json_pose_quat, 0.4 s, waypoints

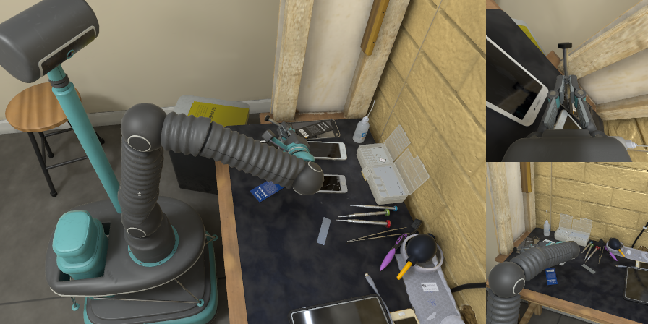R 508 107 56, -2 96 -27, 60 23 77, 8. Camera 301 -589 790, 8 62 -78, 99 -12 0
{"arm": {"position": [0.508, 0.107, 0.056], "rotation": [0.197, -0.244, -0.758, -0.572], "gripper": 0.008}}

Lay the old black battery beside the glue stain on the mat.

{"arm": {"position": [0.500, 0.107, 0.049], "rotation": [0.197, -0.244, -0.759, -0.571], "gripper": 0.000}}
